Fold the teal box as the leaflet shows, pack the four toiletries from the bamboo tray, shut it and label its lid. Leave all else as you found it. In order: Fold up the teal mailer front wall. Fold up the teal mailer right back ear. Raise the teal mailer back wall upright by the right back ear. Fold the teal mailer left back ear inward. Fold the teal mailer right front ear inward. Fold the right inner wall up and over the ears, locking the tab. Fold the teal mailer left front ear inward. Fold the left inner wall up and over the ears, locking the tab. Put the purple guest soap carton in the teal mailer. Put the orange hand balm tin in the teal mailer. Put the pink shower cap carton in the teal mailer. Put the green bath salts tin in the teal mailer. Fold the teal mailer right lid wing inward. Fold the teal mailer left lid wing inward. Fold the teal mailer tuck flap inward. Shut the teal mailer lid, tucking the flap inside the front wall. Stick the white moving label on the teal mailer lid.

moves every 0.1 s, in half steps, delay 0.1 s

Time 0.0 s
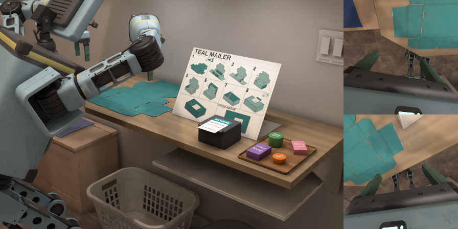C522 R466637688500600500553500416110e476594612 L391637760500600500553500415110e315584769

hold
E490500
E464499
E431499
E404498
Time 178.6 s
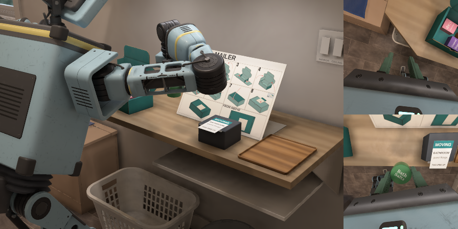C522 R496634646507599512588500452053e525598569 L375646734520594529582500442041e288608720

R437512562500516500500
R449520570500514500500
R454530577502514501500
R457536584502516501500
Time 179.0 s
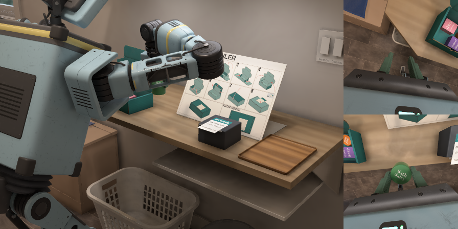C522 R483638660508599511582500442053e526594590 L375646734520594529582500442041e288608721

R458538587500518500500
R459536588500518500500e469502599
R459536588502516501500
R459534585502514501500
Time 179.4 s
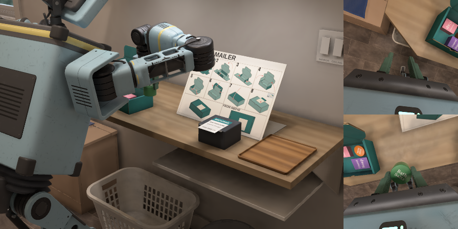C522 R473646680509599510573500432053e520594614 L375646734520594529582500442041e288608721

R454530582500512500500
R447522580500510500500
R441512579e442504577
R435506577e434496575
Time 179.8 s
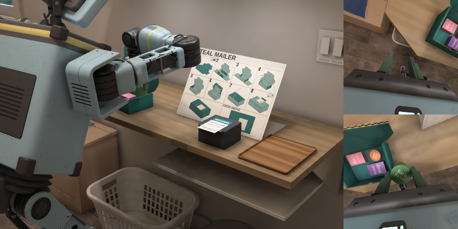C522 R462652698510599508567500426053e510597633 L375646734520594529582500442041e288608721

R433504576
R430504579
R430504579
R431502580
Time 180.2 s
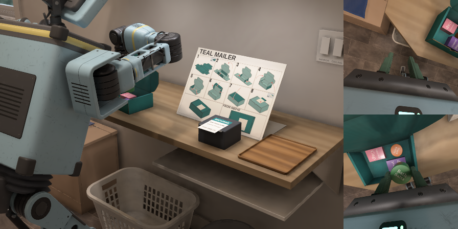C522 R447654715510599508567500426053e494598649 L375646734520594529582500442041e288608721

R432502578
R437504571e405504542
R461502544
hold
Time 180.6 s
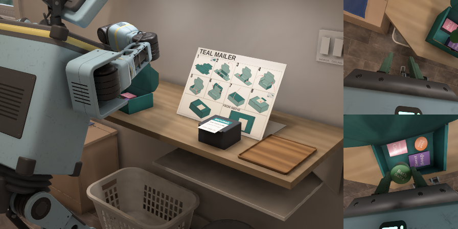C522 R432655730510599508567499426053e473600661 L374646734520594528582500442041e288608721

hold
R504498500
hold
R500506500
